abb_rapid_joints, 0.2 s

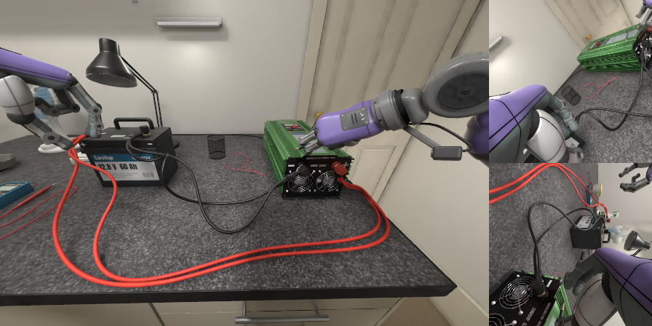R joints 115 62 -56 112 89 -62 -57, 570 -187 193, 76 -7 -65, 2 100 -7, 39, tips 15 20 124, 24 74 125, 6 74 125, -10 41 65. L joints 144 76 -67 117 96 -83 18, 456 271 263, 20 0 -98, -89 42 -18, 24, tips 15 -28 124, 24 -66 125, 6 -67 126, -10 -40 66. Torso joints 343. Base. Head 0 29. Camera 201 0 350, 88 0 -48, 0 -100 0
T_ROB_R: MoveAbsJ [115.4,62.2,-55.7,112.4,89.2,-62.2,-56.5], vmax, fine, tool0;
T_ROB_R: g_MoveTo 39.5;
T_ROB_R: Set_thumb [15.1,19.6,124.2];
T_ROB_R: Set_index [24.1,74.0,125.0];
T_ROB_R: Set_middle [6.3,74.1,124.9];
T_ROB_R: Set_ring [-9.8,40.6,65.5];
T_ROB_L: MoveAbsJ [144.2,76.0,-66.5,116.5,96.4,-83.3,18.5], vmax, fine, tool0;
T_ROB_L: g_MoveTo 23.7;
T_ROB_L: Set_thumb [15.4,-27.5,124.4];
T_ROB_L: Set_index [23.6,-65.7,124.8];
T_ROB_L: Set_middle [6.3,-66.6,125.6];
T_ROB_L: Set_ring [-9.9,-40.3,66.1];
Set_torso [343.1];
Set_base [0.0,0.0,0.0];
Set_head [0.0,28.5];

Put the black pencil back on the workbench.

T_ROB_R: MoveAbsJ [117.5,58.0,-56.8,106.1,85.7,-65.7,-42.8], vmax, fine, tool0;
T_ROB_R: g_MoveTo 39.6;
T_ROB_R: Set_thumb [15.3,19.5,124.2];
T_ROB_R: Set_index [23.9,73.5,125.0];
T_ROB_R: Set_middle [6.5,74.1,124.7];
T_ROB_R: Set_ring [-9.8,40.6,65.6];
T_ROB_L: g_MoveTo 23.6;
T_ROB_L: Set_thumb [15.6,-27.7,124.4];
T_ROB_L: Set_middle [6.6,-66.9,125.5];
T_ROB_L: Set_ring [-10.0,-39.9,65.4];
